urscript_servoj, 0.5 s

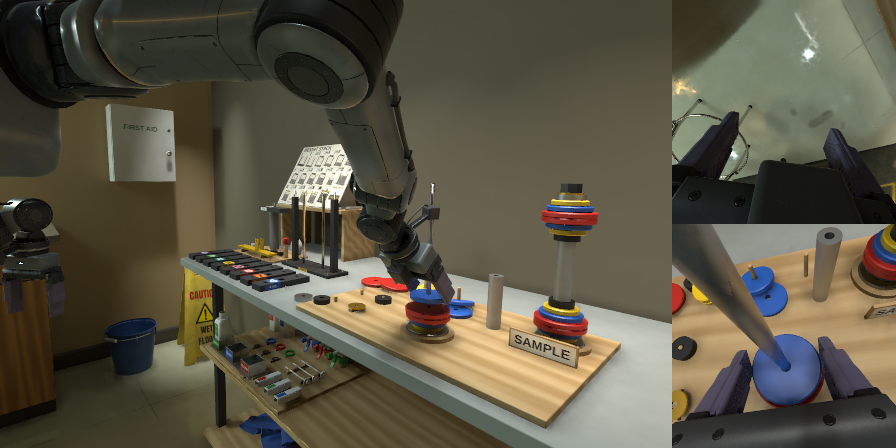R joints 99 118 -126 111 -22 -32 -76, 330 -685 101, 53 -45 -72, -65 -76 0, 71. L joints -21 7 -18 131 -1 -109 20, 277 160 22, 0 0 -100, 0 -100 0, 94. Torso joints 484. Base. Camera -391 -611 309, 98 15 -12, 16 -99 1
servoj([1.7334, 2.0555, -2.1936, 1.9396, -0.3783, -0.5558, -1.3218]) # right
rq_move(62) # right
servoj([-0.3665, 0.1226, -0.3191, 2.2936, -0.0143, -1.9078, 0.3548]) # left
rq_move(0) # left
set_torso([0.484])
set_base([0.000, 0.000, 0.0000])

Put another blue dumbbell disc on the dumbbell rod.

servoj([1.7493, 2.0319, -2.2680, 1.9110, -0.3106, -0.5547, -1.3377]) # right
rq_move(33) # right
servoj([-0.3672, 0.1218, -0.3180, 2.2931, -0.0140, -1.9071, 0.3532]) # left
set_base([0.000, 0.000, -0.0001])
